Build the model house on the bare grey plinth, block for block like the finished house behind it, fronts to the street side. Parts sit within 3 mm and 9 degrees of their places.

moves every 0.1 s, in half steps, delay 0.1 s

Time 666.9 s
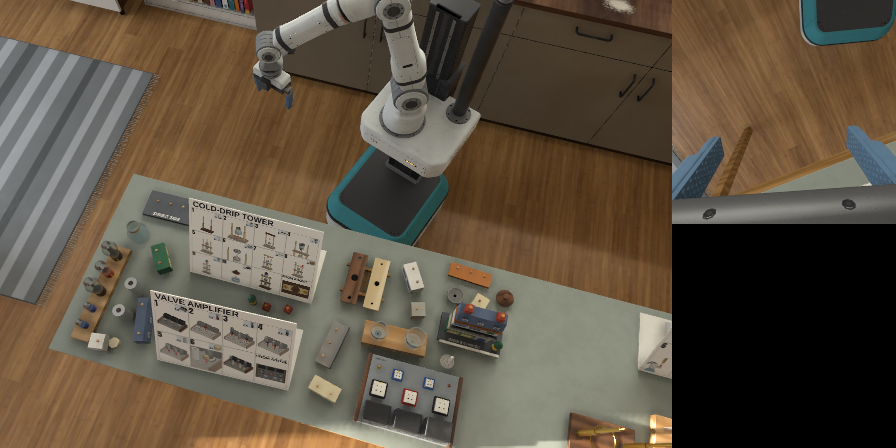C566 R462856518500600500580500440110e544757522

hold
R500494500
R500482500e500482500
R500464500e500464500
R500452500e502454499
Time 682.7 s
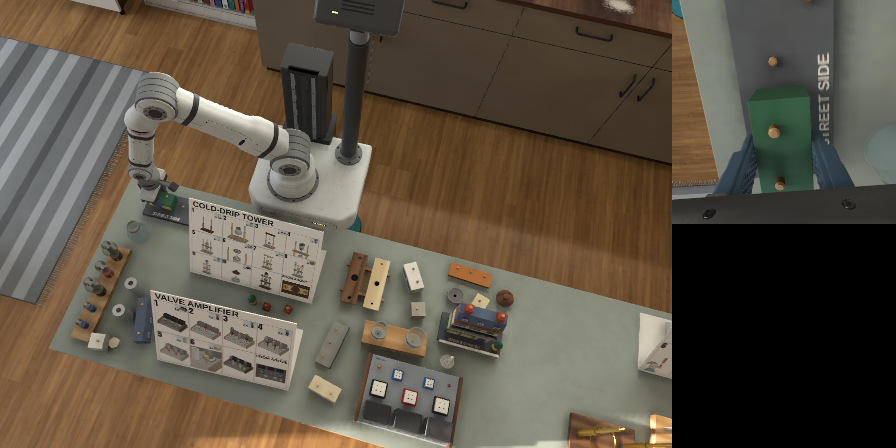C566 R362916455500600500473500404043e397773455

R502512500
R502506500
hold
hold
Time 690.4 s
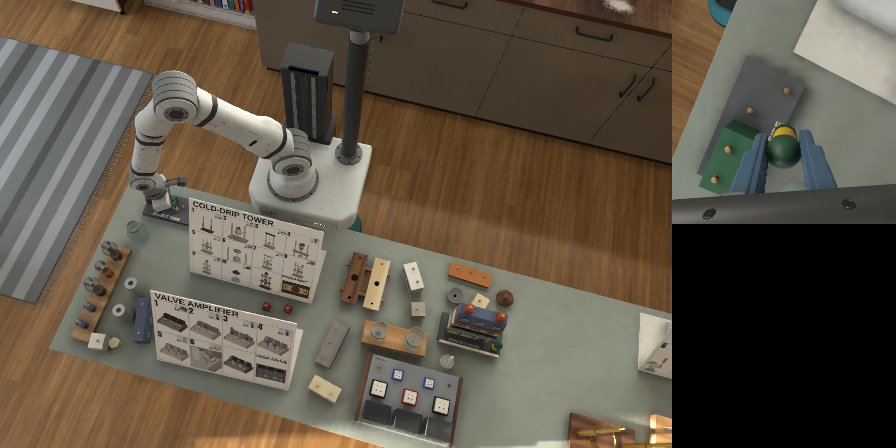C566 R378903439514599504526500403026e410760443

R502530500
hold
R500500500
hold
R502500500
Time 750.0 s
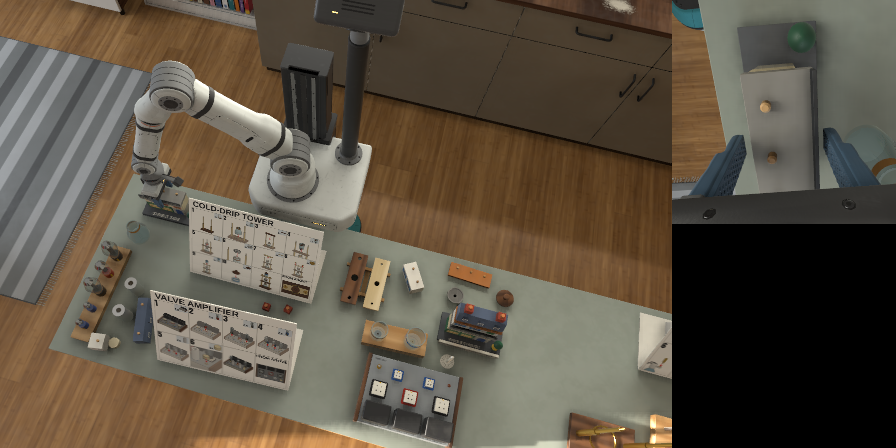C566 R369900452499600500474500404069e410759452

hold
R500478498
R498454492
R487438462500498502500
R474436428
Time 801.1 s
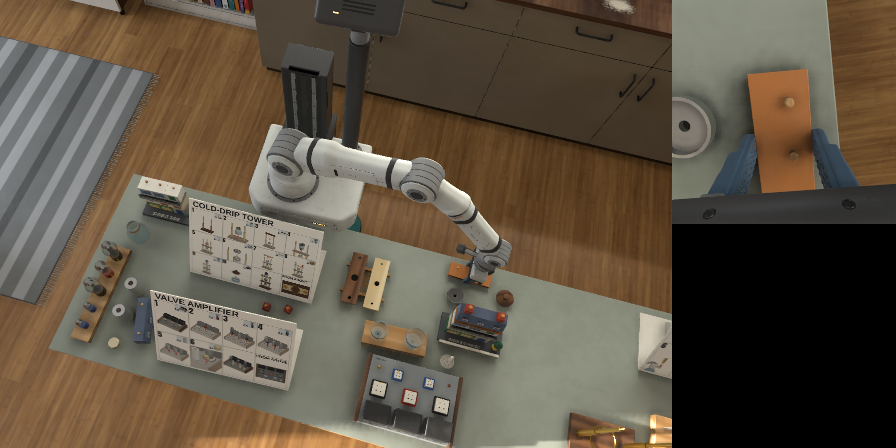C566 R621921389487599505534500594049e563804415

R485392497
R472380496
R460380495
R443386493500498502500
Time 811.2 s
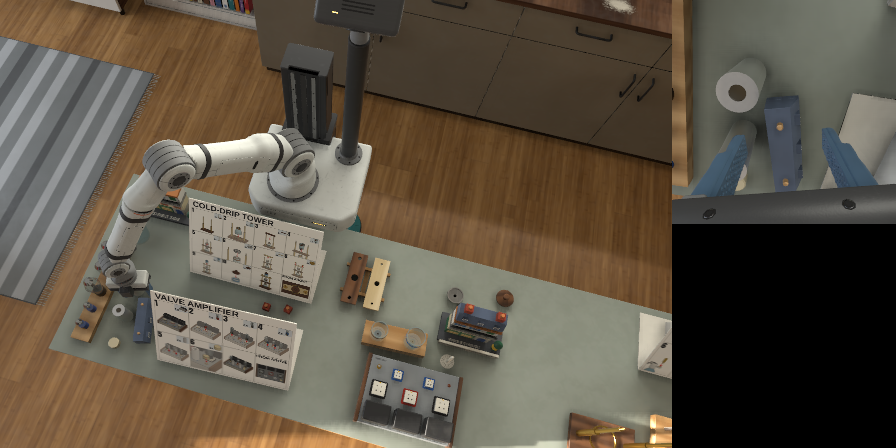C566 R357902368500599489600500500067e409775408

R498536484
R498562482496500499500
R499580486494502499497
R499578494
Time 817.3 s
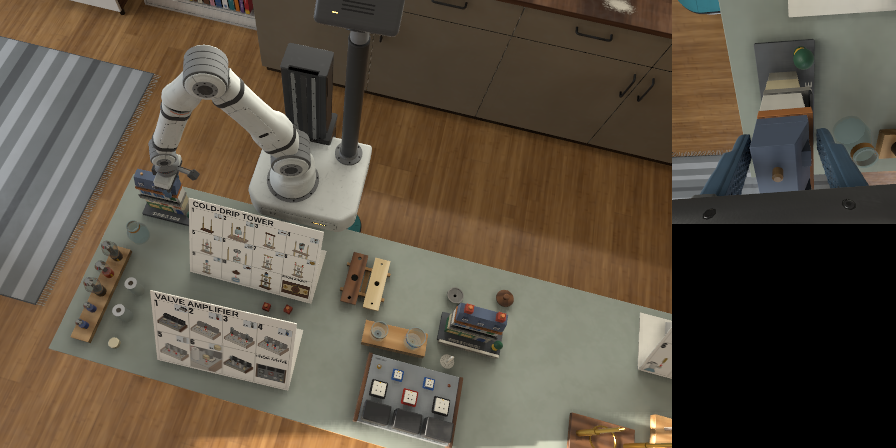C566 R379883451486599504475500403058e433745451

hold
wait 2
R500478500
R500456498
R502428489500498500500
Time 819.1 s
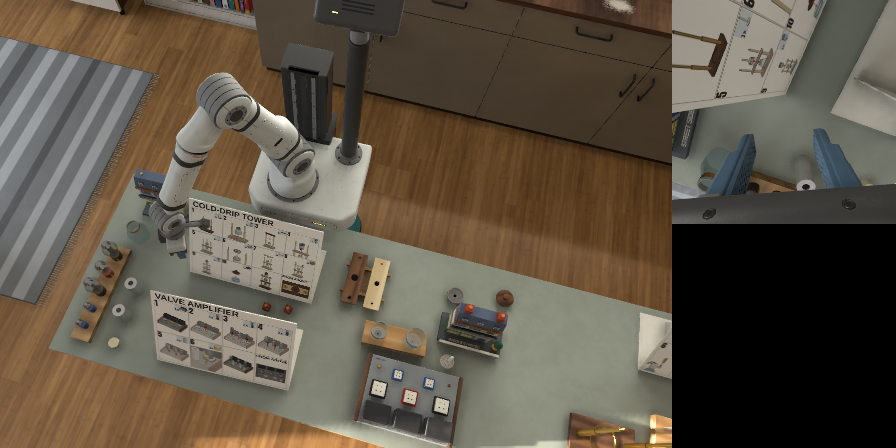C566 R398875390494600499526501403051e445744427

R584540414500466492500
R595540425501466494500
R604538438501466494497
R613536450501466494500
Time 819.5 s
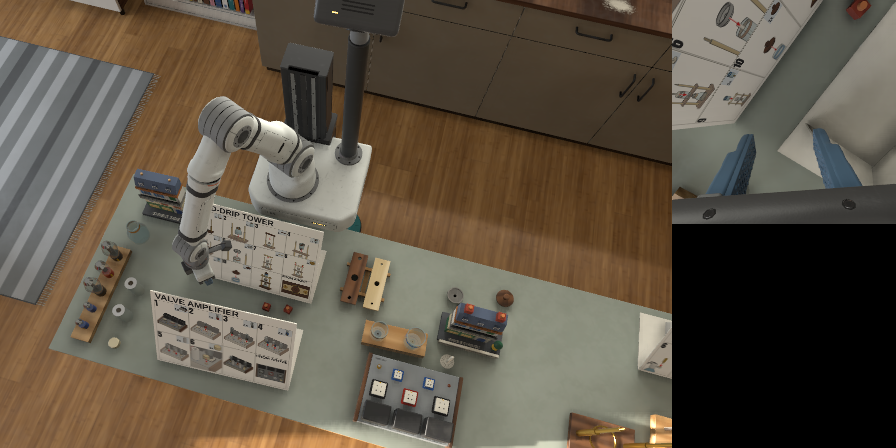C566 R418883374499600500549501413051e448747415

R616536461502468493500
R618536469503470495500
R621536475503470495500
R622538478503472495500
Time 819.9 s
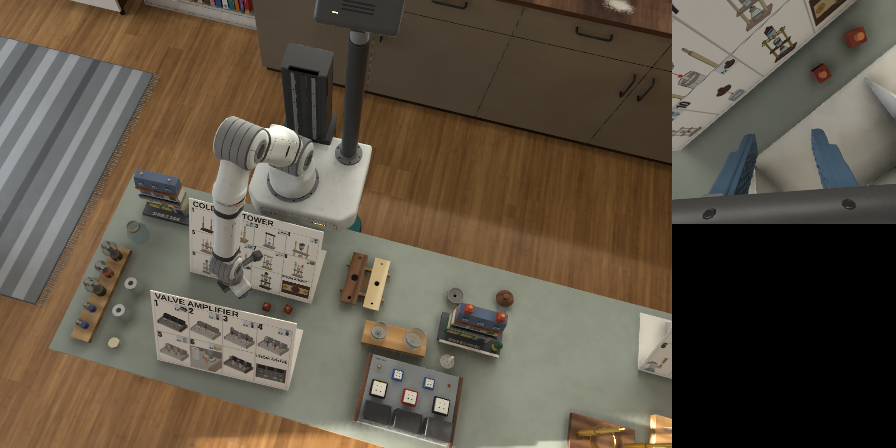C566 R442890367502600503568501426048e457749405

R618540479503476495500
R613544481501478496500
R603548483501482496500
R573546488501488498500
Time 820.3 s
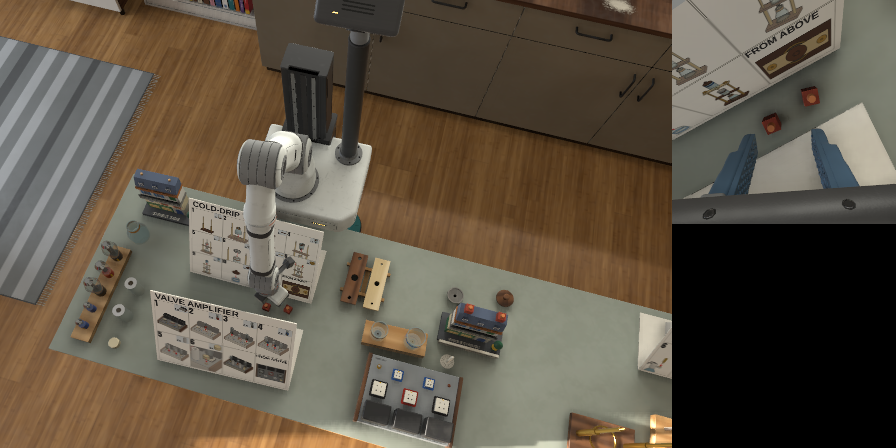C566 R468900362503600505579501439048e468755394

R544538493501492498500
R520522497
hold
R500502500
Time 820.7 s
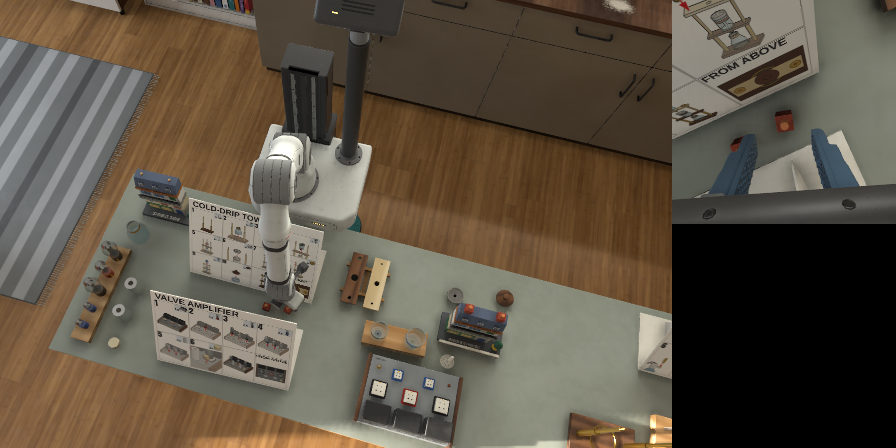C566 R472904362504600506581500441048e472758389

hold
hold
hold
R498514499500496500491
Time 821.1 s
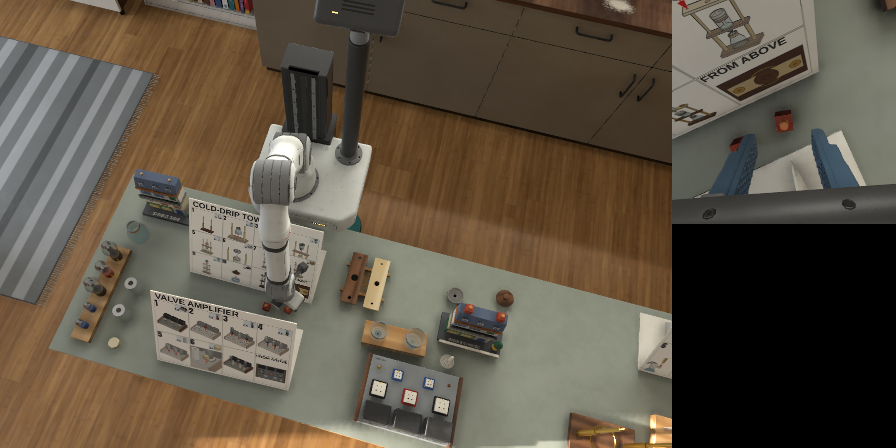C566 R472904362504600506581500441048e472759388

R497534497500494500500
R495558497500490500500
R495572497500488500500
R498570499
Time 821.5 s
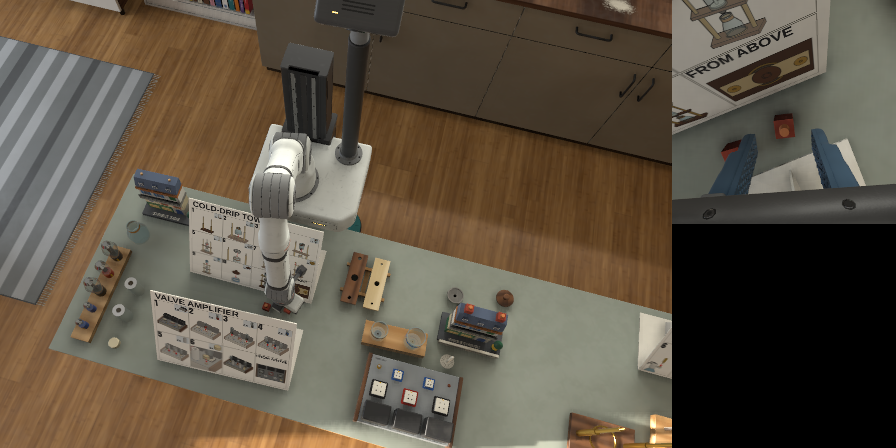C566 R471916361504600506585500447048e470767379

R500558500
R500540502498500500492
R500524500498500500461
R500512500
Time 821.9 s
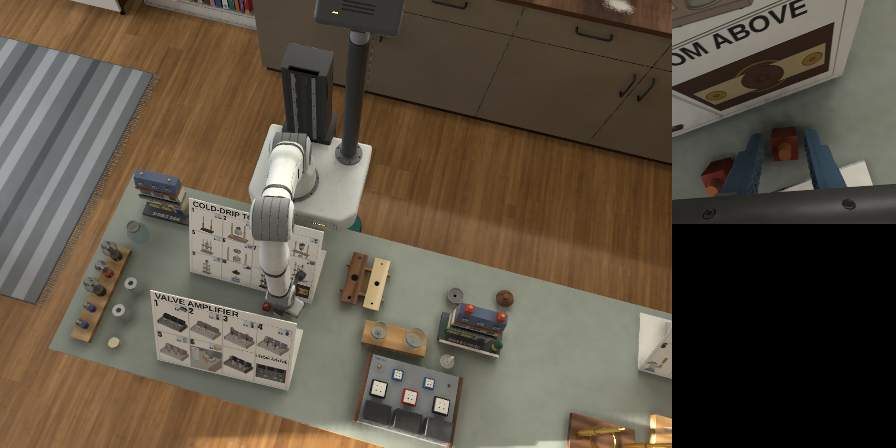C566 R471925361504600506585500447027e470775373

hold
R500502500
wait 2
R498482500
R495458503500498500500
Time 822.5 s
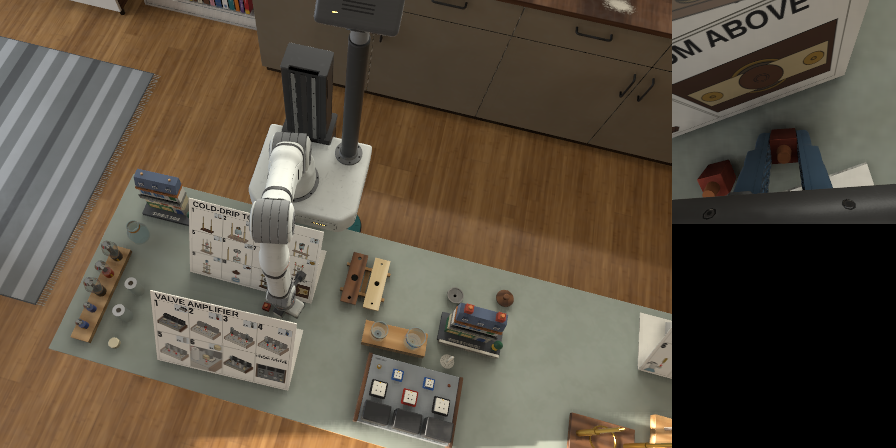C566 R471925361504600506585500447022e470775373

R478430512
R456412521500496500500
R431412531502496500500
R415422539502496500500
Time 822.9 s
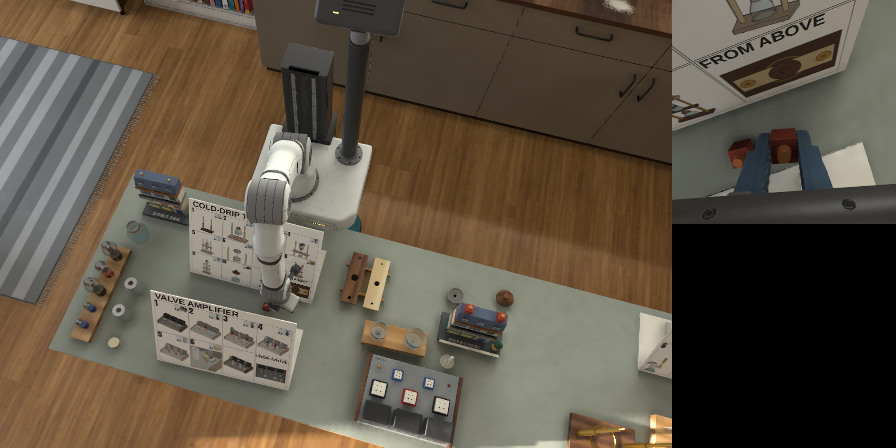C566 R462908365504600506586500450022e464760387

R406432544500494500500
R400440547500494502500
R397446550502494501500
R395450550502492501500
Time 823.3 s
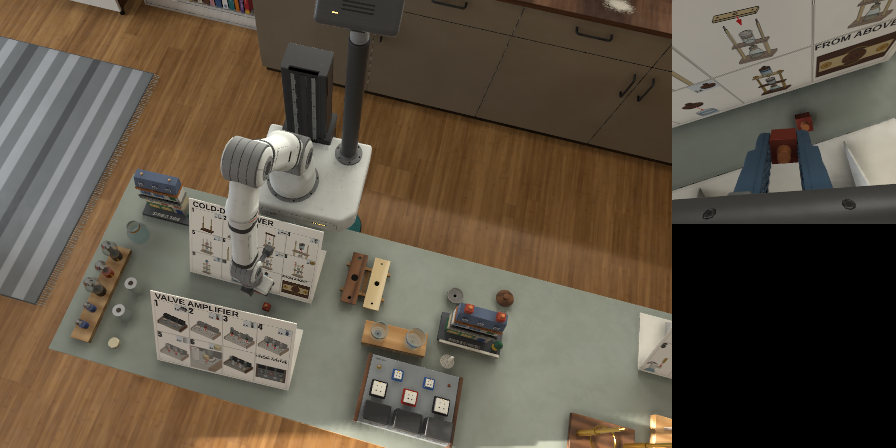C566 R444896373504600505588499453022e454751404

R395452552500492502500
R397452558500492502500
R400452563502492501500
R403452567502492501500
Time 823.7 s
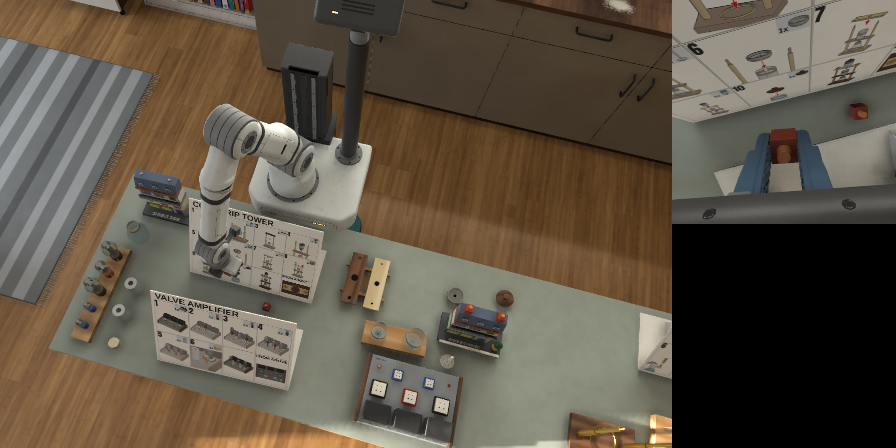C566 R420884386503600506591499459022e447745419

R406452570500492502500
R409450576500492502500
R415450582502492501500
R420452585502492501500
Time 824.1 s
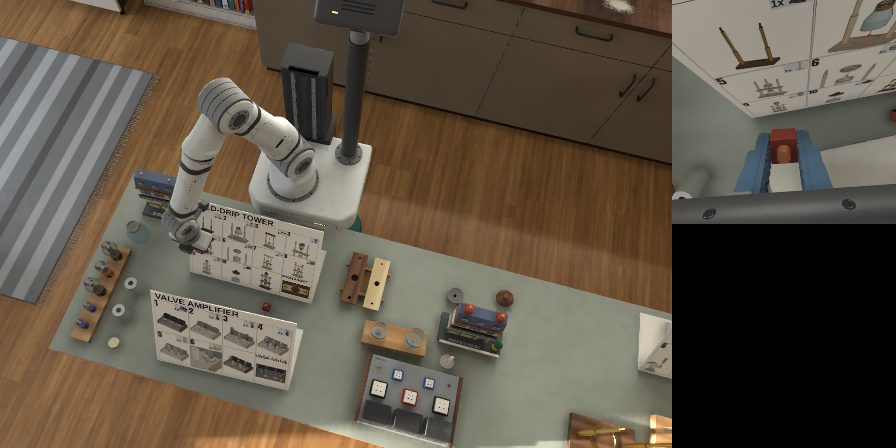C566 R403875400503600506593499463022e446742432

R423452589502492501500
R426452592502492500500
R431454597502492500500
R433456599500494502500
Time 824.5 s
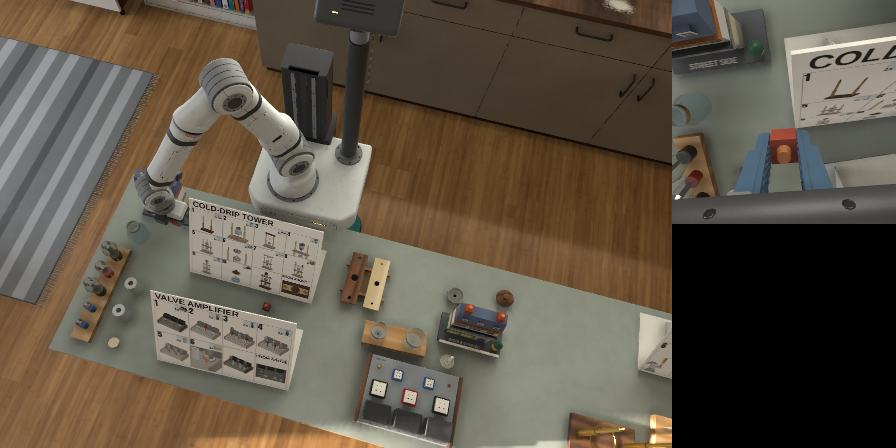C566 R387864419503600506595499469022e446740442

R432462601500494502500
R432472601502494501500
R435494598502494500500
R443514586502496500500
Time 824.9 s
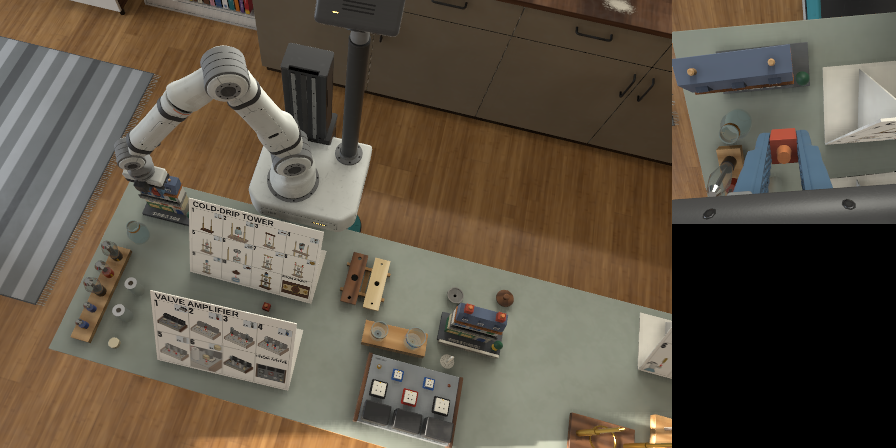C566 R372857443502600506596500473022e442741449

R463532558
R482540527502498501500
R494528508
hold
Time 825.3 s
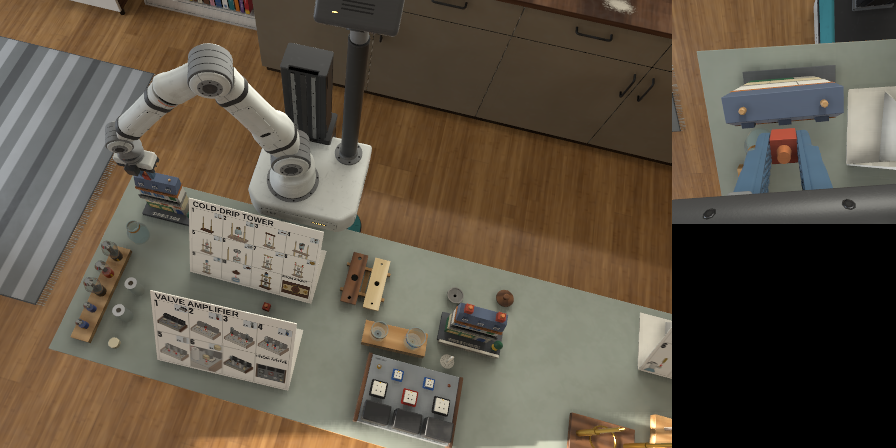C566 R366864450502600507597500475022e434744451

hold
hold
R489502507
R478504518
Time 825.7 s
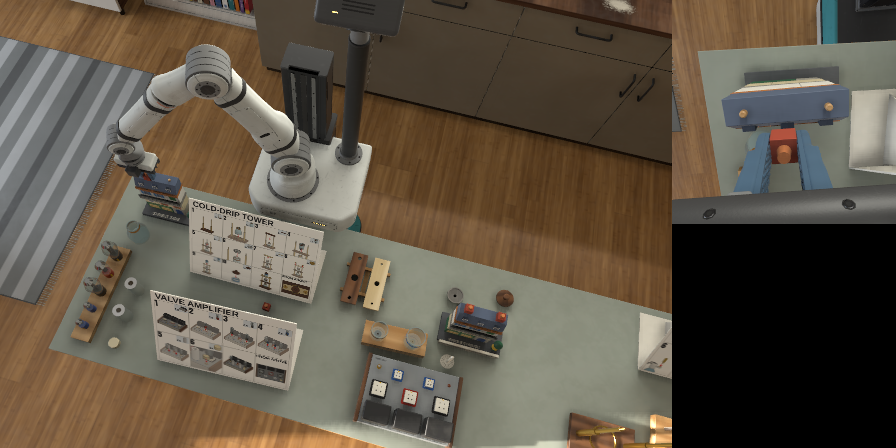C566 R366864451501600507597500475022e434744451

R468508528
R462514532
R468518528
R478522520500500500500
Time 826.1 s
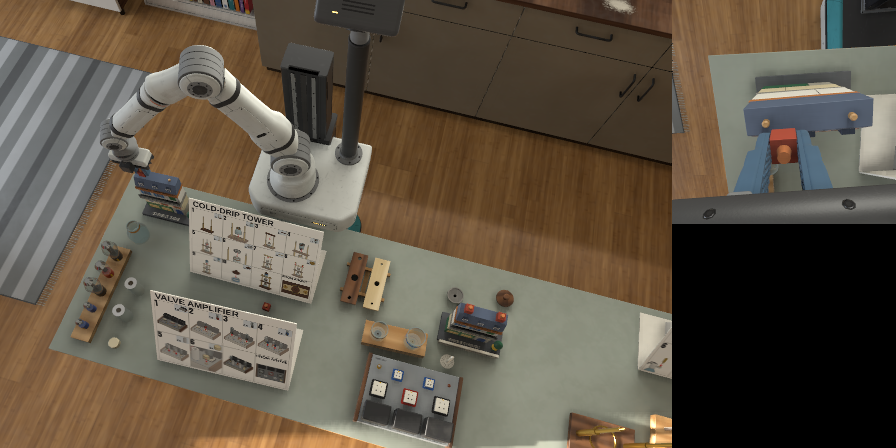C566 R358867457502600507597500475022e427748453

R490524509
R497524503
R500518500
R500512500
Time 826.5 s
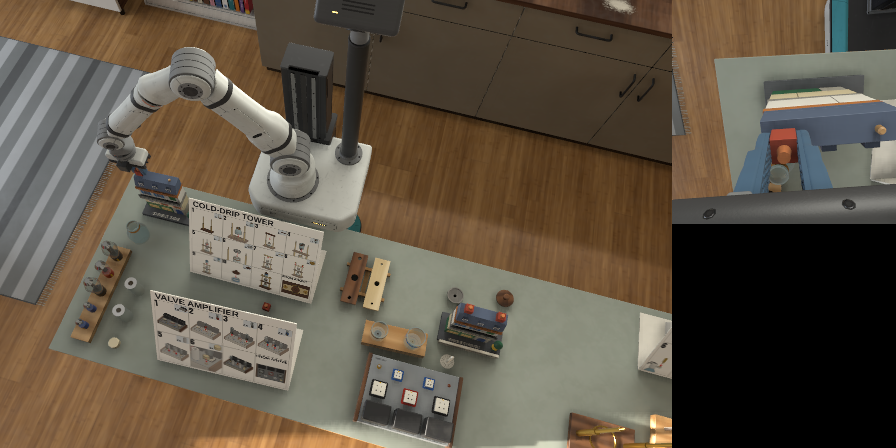C566 R357871458502600507597500475022e423750454

R500508500
R500506500
R500504500
hold
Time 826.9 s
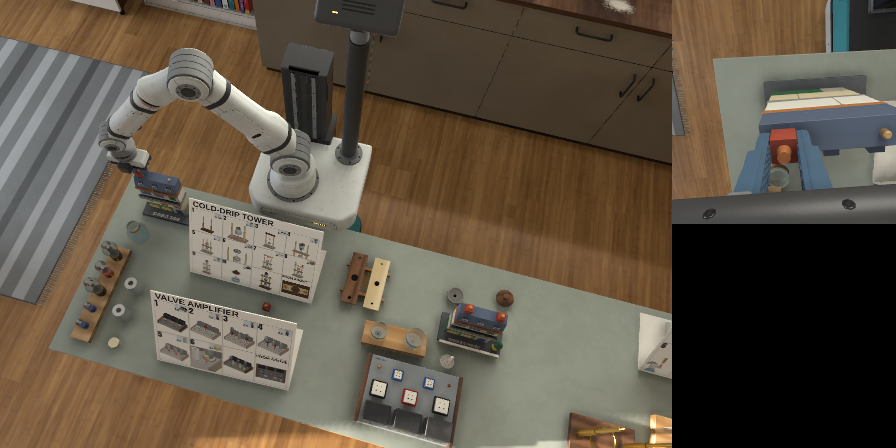C566 R357872458502600507597500475022e423750454

hold
R500504500500500500514
hold
hold
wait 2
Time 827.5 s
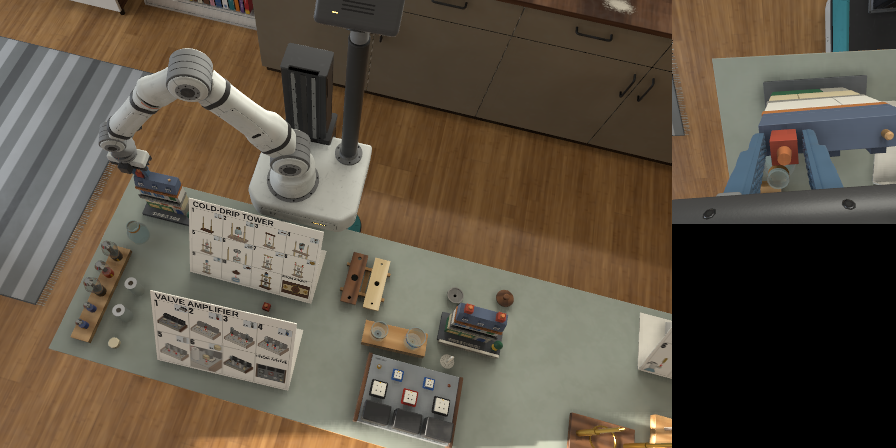C566 R357873458502600507597500475036e422750454

hold
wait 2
R500478500
R501456496
R512436481500508500500
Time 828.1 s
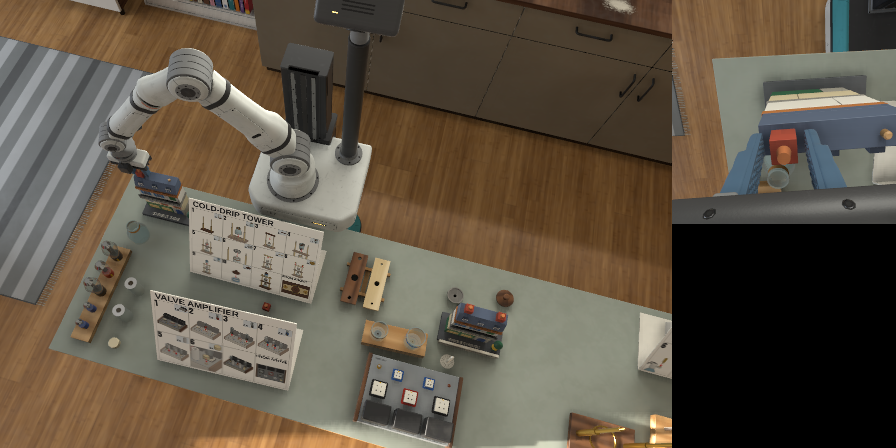C566 R357870458502600507597500475036e425749454

R523432459500516500503
R538456429500524500500
R553488403501530498505
R560516391501534498500
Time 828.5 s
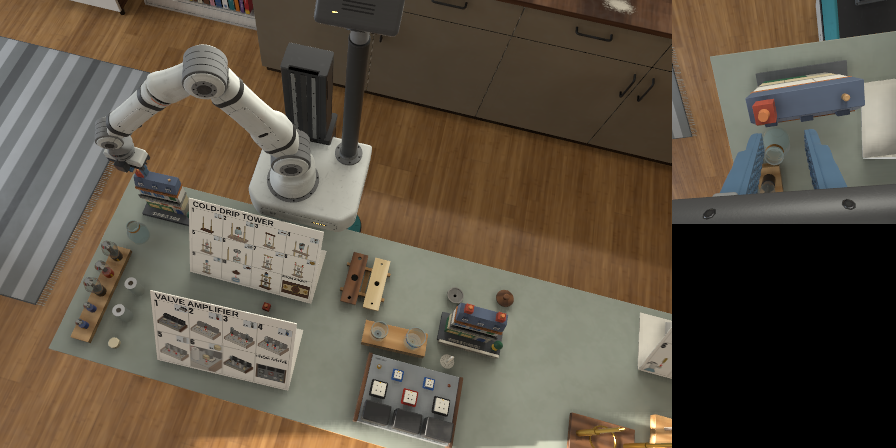C566 R363859447502600507593500462041e435744448

R560530391501538498500
R563538394500542500500
R565542396500546498503
R570544401500548498500
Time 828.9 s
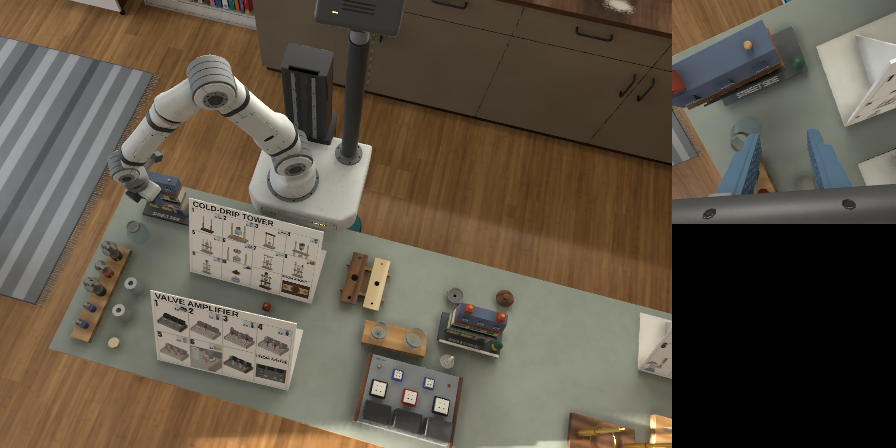C566 R376865424505600507578501437044e437744440

R576546405500550498500
R581546410500550498500
R586546413500550498503
R589546417500552498500
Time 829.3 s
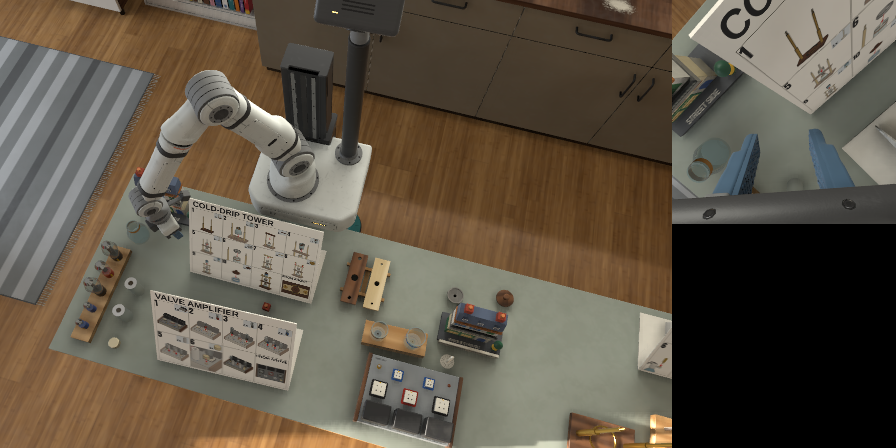C566 R395876402509599505546501411047e439745430

R594546422499552496500
R597546425499550496500
R597546427498548499500
R598546429498548499500
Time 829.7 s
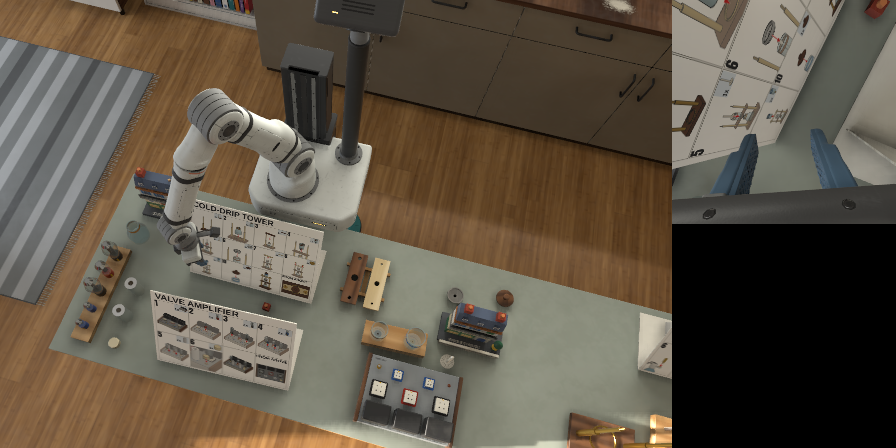C566 R413885388511599503515501401047e442748418

R600544430499546496500
R601544432499542496500
R602544436498538499500
R601544440498534499500
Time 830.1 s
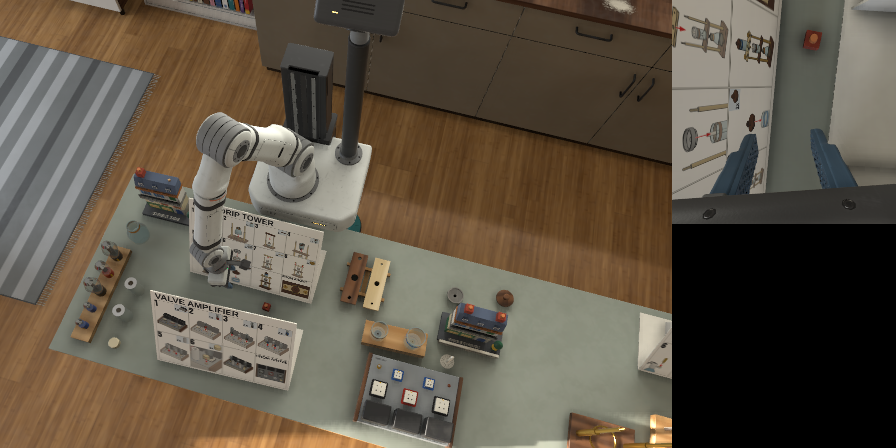C566 R434894374513599499483501401047e448752405

R593540444498528499500
R572532456498520499500
R548520470498512499500
R525510486
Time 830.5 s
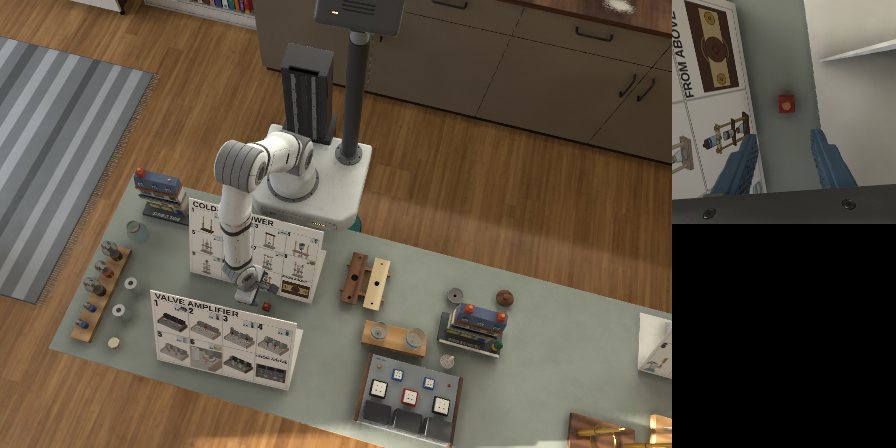C566 R452902364512599496466500406047e456757394

hold
hold
hold
R500516500500500500493
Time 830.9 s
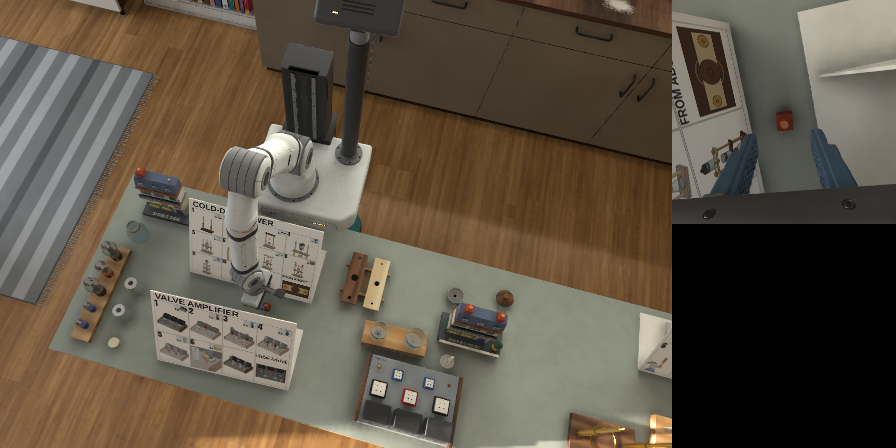C566 R454902362513599495465500406047e456757394

R498534500
R498558500
R499572502
R500570502
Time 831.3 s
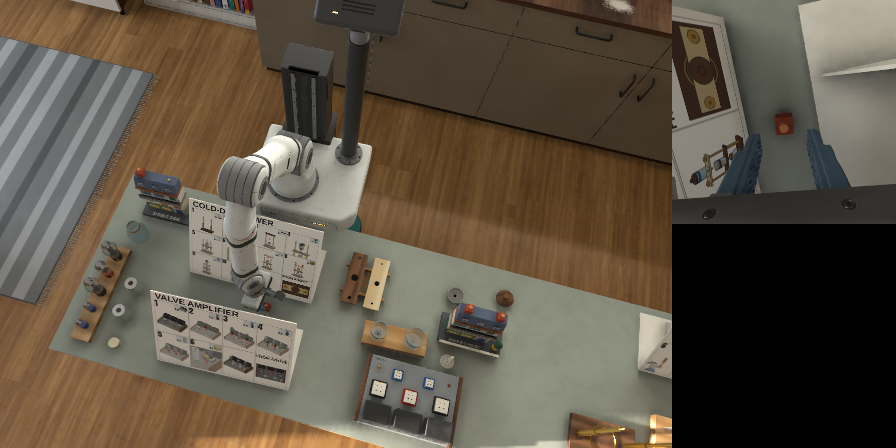C566 R454914362513599495465500406040e453766385

R499558502500498500496
R499540502
R500524502500500500464
R500510500
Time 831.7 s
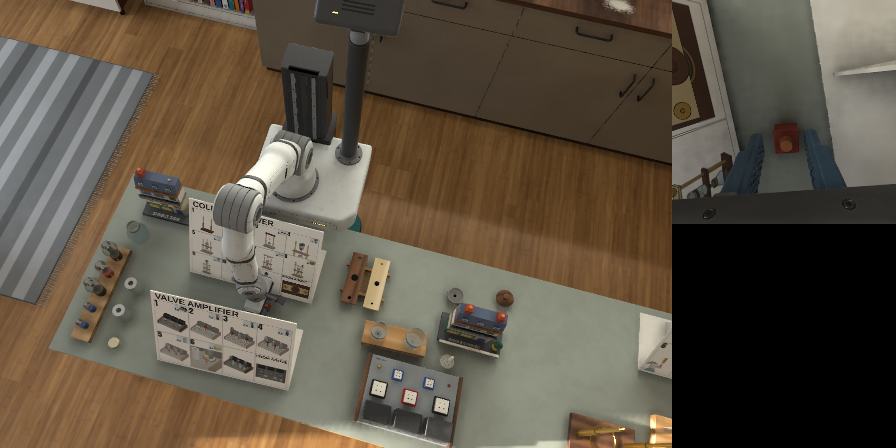C566 R454923362513599495465500406031e450774378

R500504500
hold
hold
R498482499
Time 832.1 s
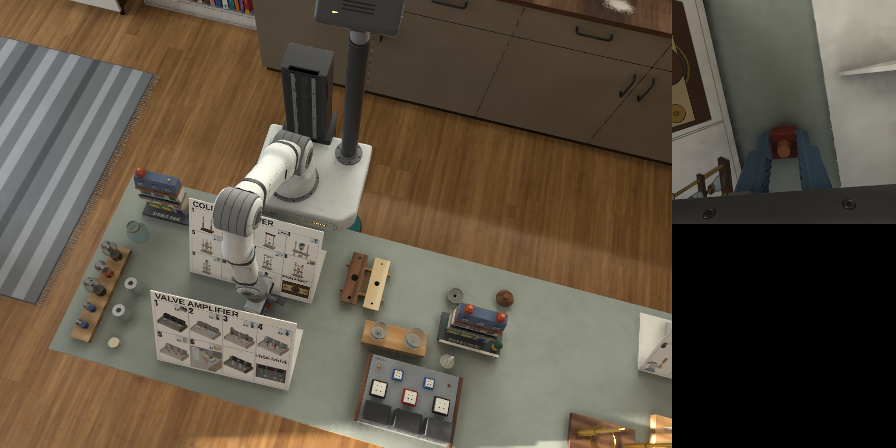C566 R454924362513599495465500406021e450774378

R496458499
R481430507
R464414519500498500500
R438414532
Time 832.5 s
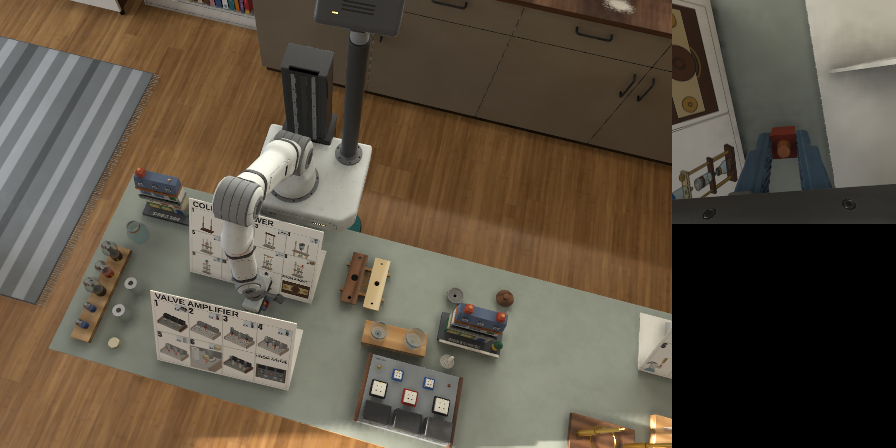C566 R451913363513599495465500406021e451763389

R419422540500498500500
R406434546
R401442549502496500500
R397448552
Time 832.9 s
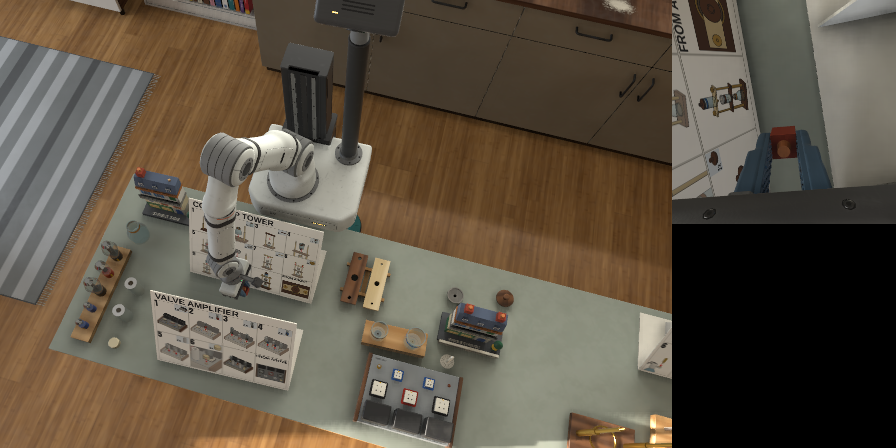C566 R431895373514599495467500406021e444752406

R398450554
R401452559500496500500
R405450566
R409450574500496502500
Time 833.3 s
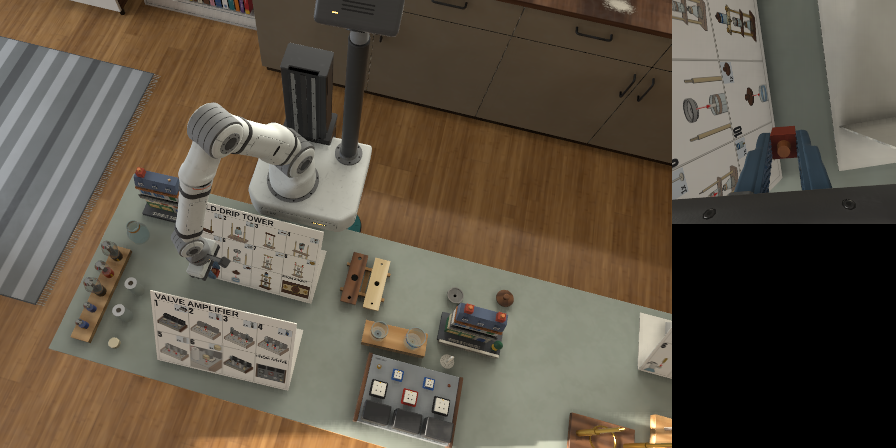C566 R412886384514599495469500405021e438748421

R414450579502496501500
R422452585502496500500
R429452589500496500500
R435452596500496500500
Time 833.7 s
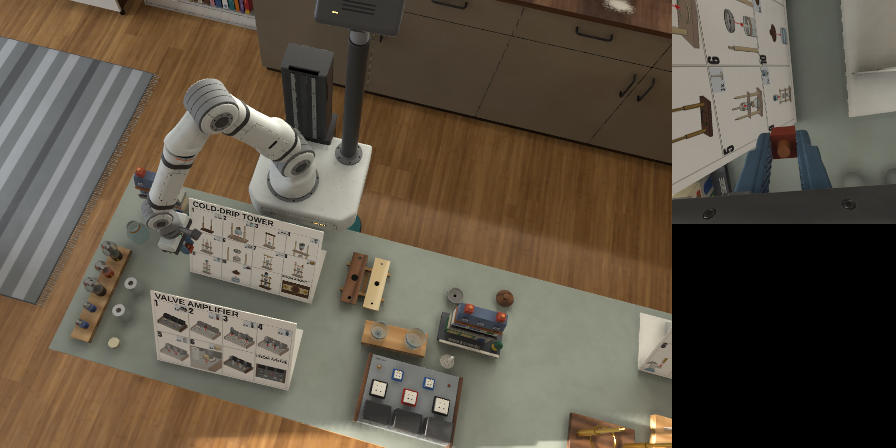C566 R395875401514599496471500404021e437745433

R442452601502496500500
R443454602
R447456603500496500500
R449462603
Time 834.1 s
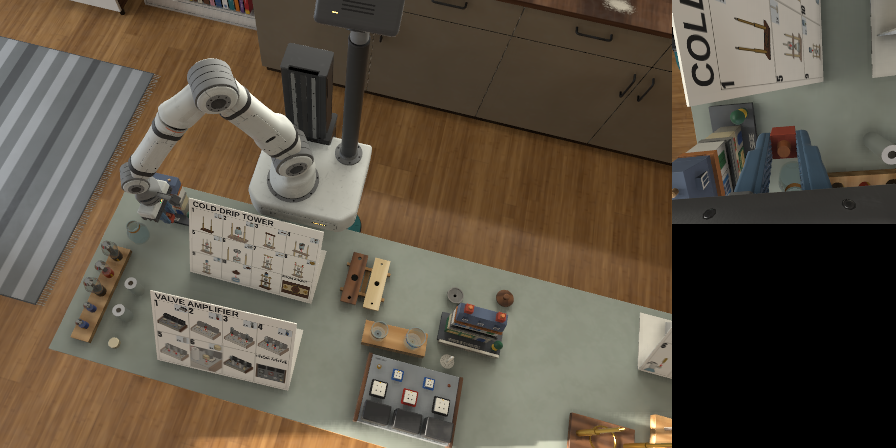C566 R381864426514599496473500404021e438743444

R452472598
R461492575502498500500
R473508550
R487512522
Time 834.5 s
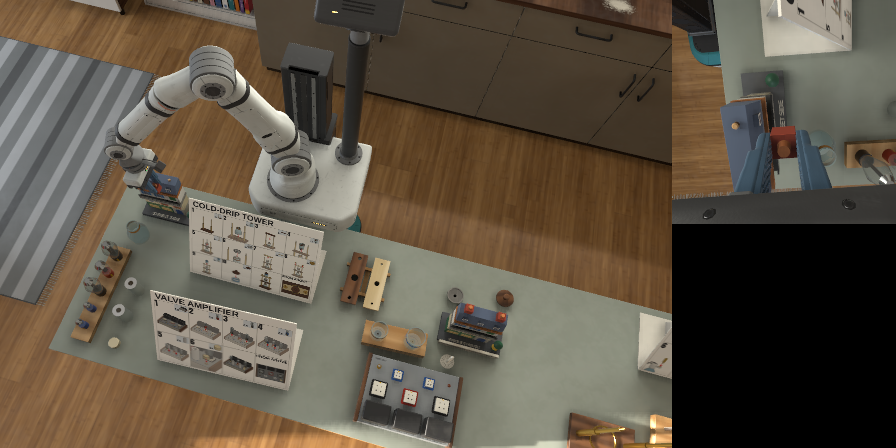C566 R372861442514599496474500403021e435744450

R496506507
hold
hold
R508502508
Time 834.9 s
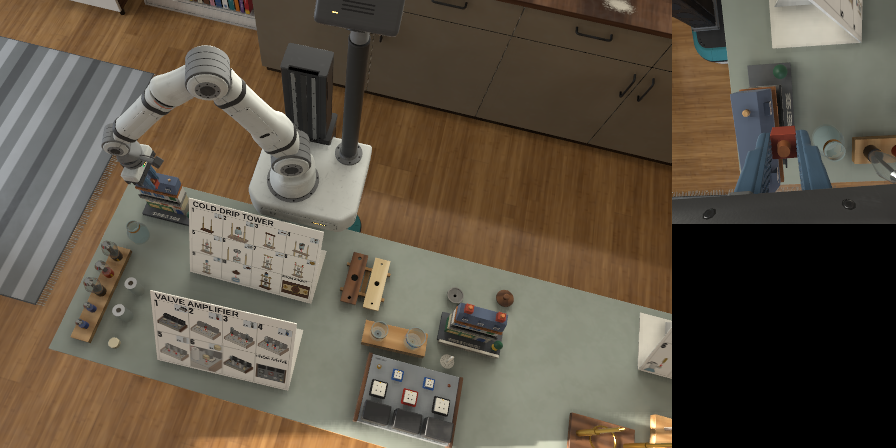C566 R372862443514599497474500403021e434744450

R519504518
R528508532
R532512538
R528518532
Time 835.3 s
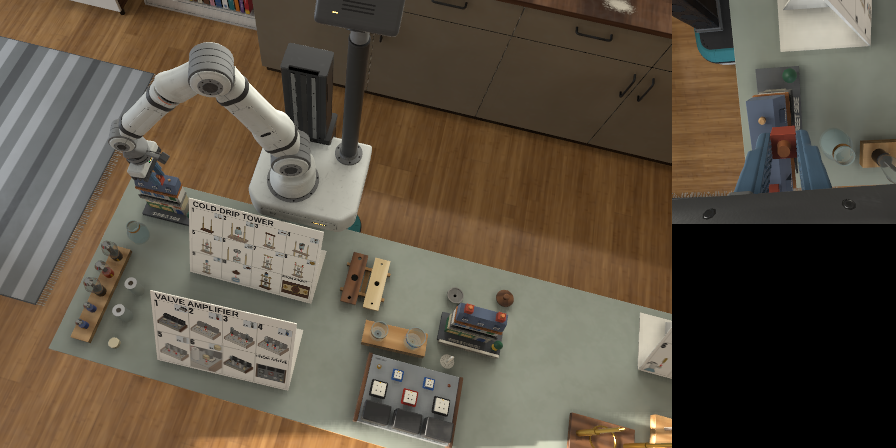C566 R378864450514599496474500403021e437743453

R520522522
R509522510
R503518503
R500514500
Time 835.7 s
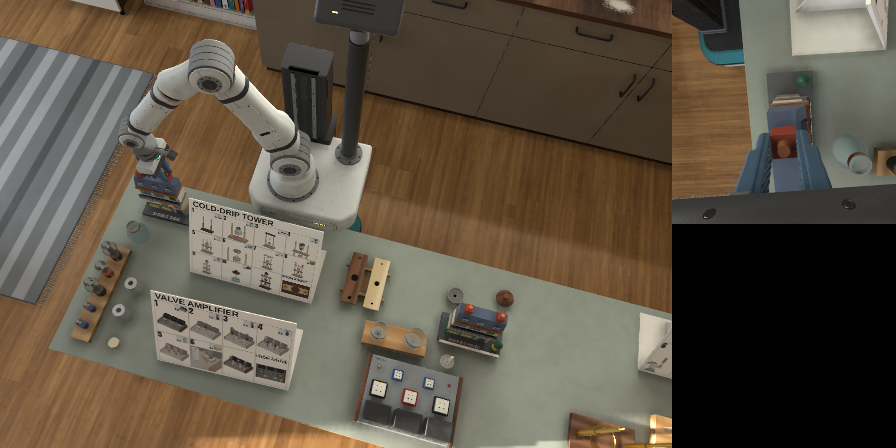C566 R380868452514599497475500403021e435743454

R500512500500498502500
R500512500
R500512500500500500500
hold
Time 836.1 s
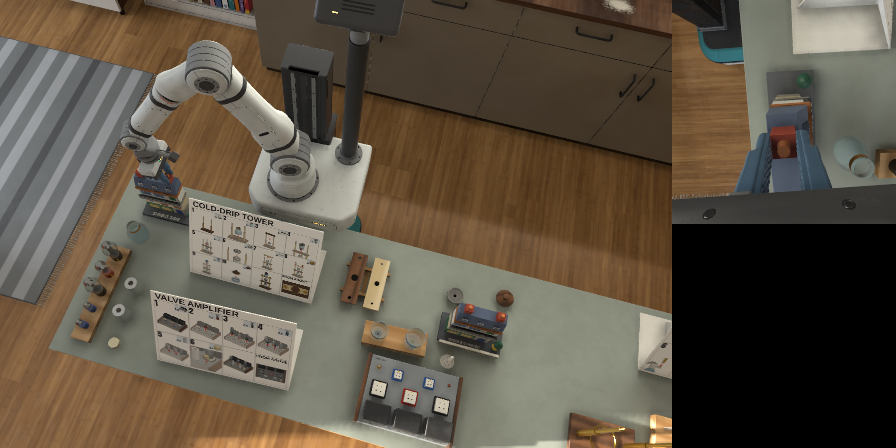C566 R380871452513599497475500403021e434744454

hold
R500502500500500500515
hold
hold
hold
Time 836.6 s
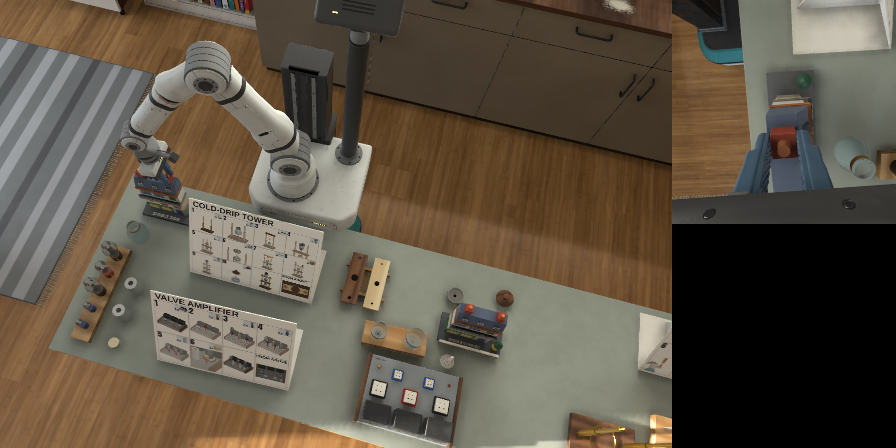C566 R380871452514599497475500403036e433744454

hold
hold
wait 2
R500480500
R502456500500500500534
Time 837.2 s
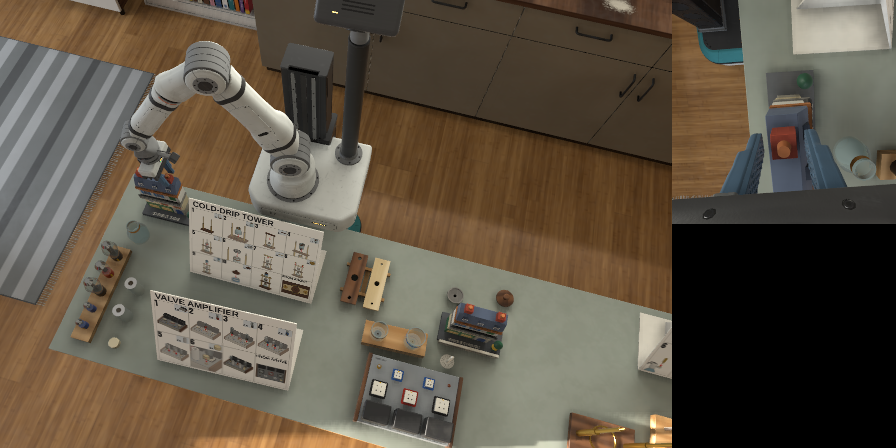C566 R380871452514599497475500403036e435744454

R514426497
R529408491
R552408485
R569424481
